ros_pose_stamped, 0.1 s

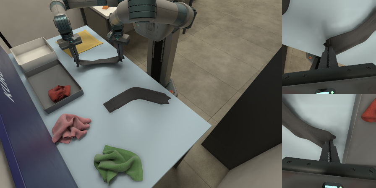R 565 -241 78, 0 1 -100, 97 -23 0, 4. L 353 -41 77, 0 0 -100, 33 -95 0, 4. Base. Camera 944 610 765, -48 -39 -79, -63 78 0
right_pose: {position: {x: 0.5645, y: -0.2413, z: 0.0781}, orientation: {x: -0.785, y: -0.619, z: -0.003, w: 0.001}}
right_gripper: {position: 0.0045}
left_pose: {position: {x: 0.3534, y: -0.0408, z: 0.0775}, orientation: {x: 0.986, y: 0.166, z: 0.002, w: 0.002}}
left_gripper: {position: 0.0035}
base: {forward: 0.0000, left: 0.0000, turn_left: 0.000}

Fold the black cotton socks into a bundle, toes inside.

right_pose: {position: {x: 0.5704, y: -0.2212, z: 0.1080}, orientation: {x: -0.785, y: -0.619, z: 0.001, w: 0.001}}
right_gripper: {position: 0.0017}
left_pose: {position: {x: 0.3592, y: -0.0204, z: 0.1080}, orientation: {x: 0.986, y: 0.166, z: 0.000, w: 0.000}}
left_gripper: {position: 0.0024}
base: {forward: 0.0000, left: 0.0002, turn_left: 0.000}
